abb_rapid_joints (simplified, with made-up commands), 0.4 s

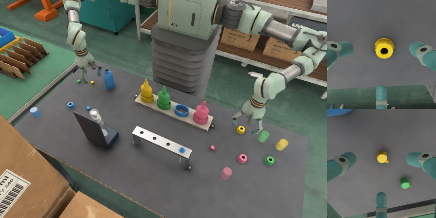R joints 100 70 -120 111 -118 82 -114, 407 -406 60, 0 0 -100, 66 -75 0, 77, tips 0 -47 147, 40 23 147, -41 23 147. L joints 89 83 -107 119 -125 88 -54, 345 441 59, 0 0 -100, 43 -90 0, 87, tips 0 51 147, 44 -26 147, -45 -26 147. Torso joints 413. Base. Camera 1011 325 861, -56 -26 -79, -43 90 1
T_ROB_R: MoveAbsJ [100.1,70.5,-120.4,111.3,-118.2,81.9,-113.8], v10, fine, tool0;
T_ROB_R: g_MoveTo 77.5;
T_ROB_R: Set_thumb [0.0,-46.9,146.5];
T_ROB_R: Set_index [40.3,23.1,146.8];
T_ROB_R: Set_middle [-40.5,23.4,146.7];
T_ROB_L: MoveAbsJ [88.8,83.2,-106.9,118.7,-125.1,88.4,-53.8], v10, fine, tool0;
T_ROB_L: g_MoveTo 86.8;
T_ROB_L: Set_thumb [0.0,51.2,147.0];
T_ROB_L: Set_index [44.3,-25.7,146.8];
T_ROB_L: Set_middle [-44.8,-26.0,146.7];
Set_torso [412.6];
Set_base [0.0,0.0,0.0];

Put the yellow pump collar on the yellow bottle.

T_ROB_R: Set_thumb [0.0,-46.7,146.8];
T_ROB_R: Set_index [40.6,23.4,146.9];
T_ROB_R: Set_middle [-40.4,23.1,146.8];
T_ROB_L: MoveAbsJ [83.5,80.6,-108.3,116.7,-126.0,81.3,-49.2], v100, fine, tool0;
T_ROB_L: g_MoveTo 47.8;
T_ROB_L: Set_thumb [0.0,30.3,147.0];
T_ROB_L: Set_index [26.1,-15.5,146.9];
T_ROB_L: Set_middle [-27.2,-15.8,146.8];
Set_base [0.0,0.2,0.0];
